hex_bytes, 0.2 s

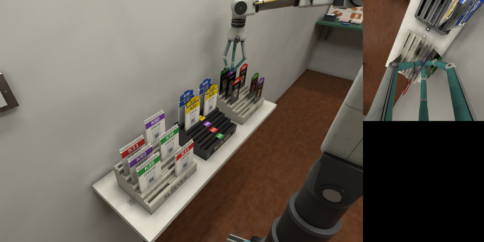R 251 450 1012, 2 100 -1, -76 2 65, 0, tips 0 -7 199, 4 3 199, -4 3 199. Base. Camera 698, 0 60 80, 100 0 0

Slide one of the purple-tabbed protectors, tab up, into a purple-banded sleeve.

8127F7692800800800F09800800800800800800800800800800800800
